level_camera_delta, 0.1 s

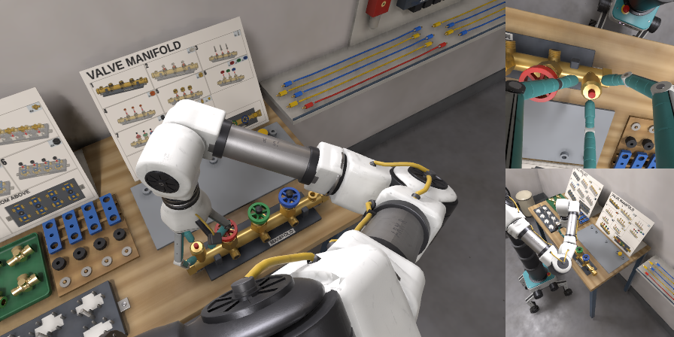R -135 672 290, -3 100 0, -98 -3 -20, 38, tips 0 -25 200, 22 13 199, -22 13 200. Base. Camera 769, -3 81 59, 100 3 0

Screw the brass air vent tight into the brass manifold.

R497494499501467497500t500500500i500500500m500500500 B500500500
